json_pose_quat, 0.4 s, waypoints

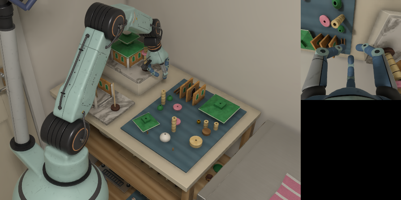R 553 122 126, 21 -11 -97, 37 93 -3, 30, tips 0 -23 146, 20 12 147, -20 12 147. Base. Camera -419 -787 1180, 52 53 -67, 71 -70 0
{"arm": {"position": [0.553, 0.122, 0.126], "rotation": [0.113, 0.183, 0.976, -0.035], "gripper": 0.030, "thumb": [0.000, -0.023, 0.146], "index": [0.020, 0.012, 0.147], "middle": [-0.020, 0.012, 0.147]}, "base": [0.000, 0.000, 0.000]}

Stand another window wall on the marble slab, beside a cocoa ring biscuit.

{"arm": {"position": [0.620, 0.046, 0.107], "rotation": [0.164, -0.030, 0.985, -0.037], "index": [0.019, 0.012, 0.147], "middle": [-0.021, 0.012, 0.146]}}
